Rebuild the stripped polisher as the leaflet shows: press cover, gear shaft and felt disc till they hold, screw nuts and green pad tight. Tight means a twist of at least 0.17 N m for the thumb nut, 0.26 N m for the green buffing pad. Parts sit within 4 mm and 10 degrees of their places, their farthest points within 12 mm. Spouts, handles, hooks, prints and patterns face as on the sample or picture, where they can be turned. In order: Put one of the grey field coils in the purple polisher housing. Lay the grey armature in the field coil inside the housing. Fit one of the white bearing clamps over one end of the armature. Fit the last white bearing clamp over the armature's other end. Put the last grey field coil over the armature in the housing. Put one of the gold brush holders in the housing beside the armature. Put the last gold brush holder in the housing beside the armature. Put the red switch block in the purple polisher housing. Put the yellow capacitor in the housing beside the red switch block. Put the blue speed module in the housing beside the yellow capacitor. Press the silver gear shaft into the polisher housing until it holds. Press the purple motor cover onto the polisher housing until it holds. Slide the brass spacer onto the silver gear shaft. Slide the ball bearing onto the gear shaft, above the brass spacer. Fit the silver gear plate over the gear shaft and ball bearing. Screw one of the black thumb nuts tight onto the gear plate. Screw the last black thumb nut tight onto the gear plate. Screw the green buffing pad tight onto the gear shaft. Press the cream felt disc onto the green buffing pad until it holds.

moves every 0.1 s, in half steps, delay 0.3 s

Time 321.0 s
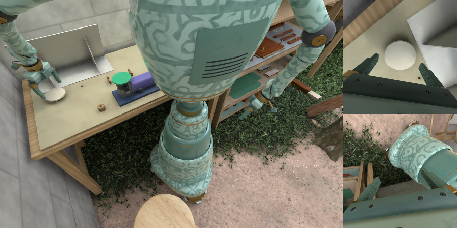C551 R600695405455589495444467424110e627574401 L347648413501600502523498597110e383542379

L500510500
hold
hold
L498500499500500500478
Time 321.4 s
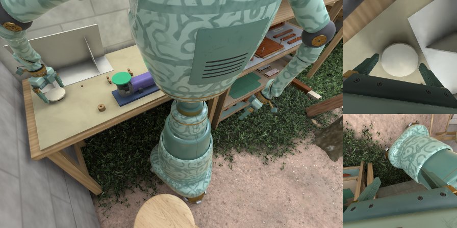C551 R599695405455589495444467424110e627574401 L346656413501600501523499597110e386548383

hold
hold
L502498501
hold
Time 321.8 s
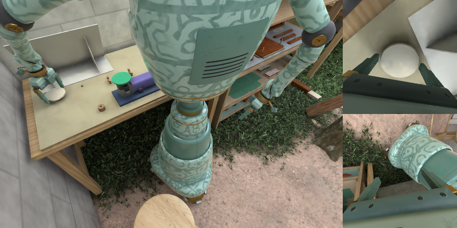C551 R600695405455589495444467424110e627574401 L346657413501600501523499597110e386549383

L500490500
L501478498
L510466500e483456482
L524458498500504500500e479444474
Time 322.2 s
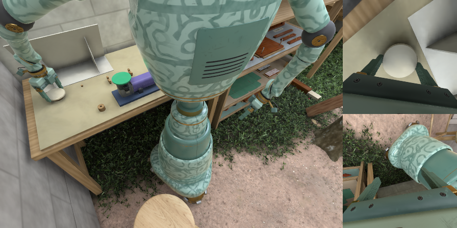C551 R600695405455589495444467424110e627574401 L346657413501600501523499597088e386549383

L547454498500508500500
L568456499500510500500
L588462500500512497500
L598466500500516497500
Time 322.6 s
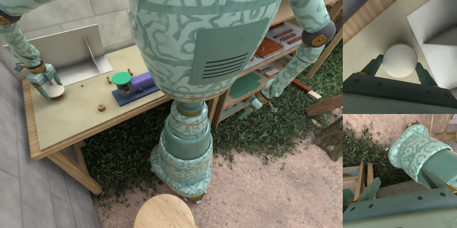C551 R599695405455589495444467424110e627574401 L349650413500600501524499597088e383540379

L603468500498516499500
L604468502498516499500
L603466500500516500500
L602466502501516498500
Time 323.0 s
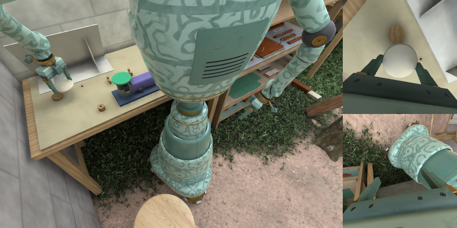C551 R600695405455589495444467424110e627574401 L367641413500600501534499594088e380530368

L603468500500518497500
L603470500498518499500
L603472500498516499500
L604474502498516499500
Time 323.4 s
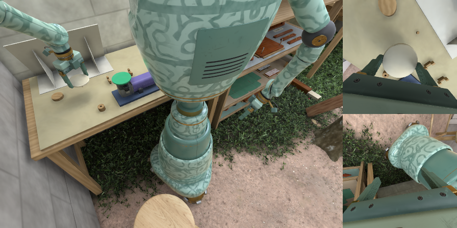C551 R600695405455589495444467424110e627574401 L389633414500600501545499589088e381528362

L604480502500516500500
L603488500501516498500
L593494500500516497500
L583498500498514499500
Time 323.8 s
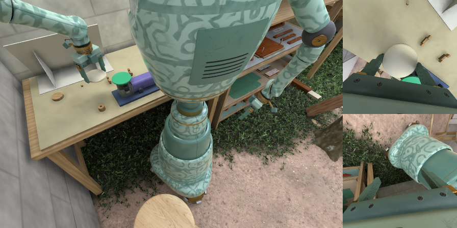C551 R600695405455589495444467424110e627574401 L412627414500600501556499583088e381529364

L563502500500510500500
L540506500500506500500
L518508499
L506506499
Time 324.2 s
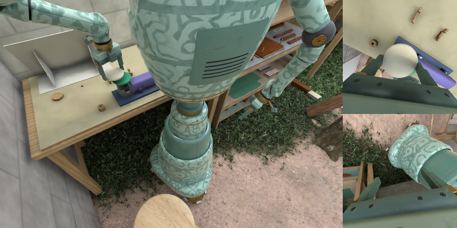C551 R600695405455589495444467424110e627574401 L433625414501600501565499576088e381534378

hold
hold
hold
hold
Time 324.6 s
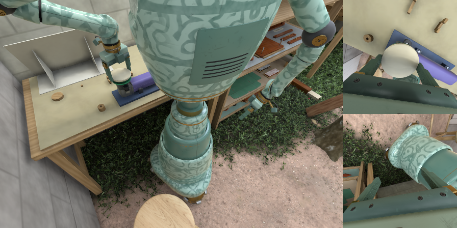C551 R600695405455589495444467424110e627574401 L438626414500600501567499574092e382537383

L499502502
L498502503
L499504502
L500506500
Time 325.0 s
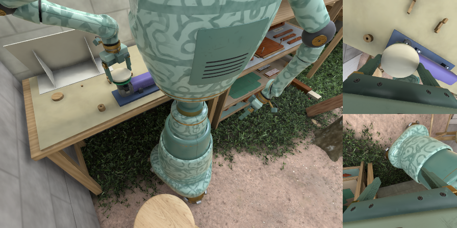C551 R600695405455589495444467424110e627574401 L438627414501600501567499574096e382537383

L498512499
L498518499
L500522500
L500524500
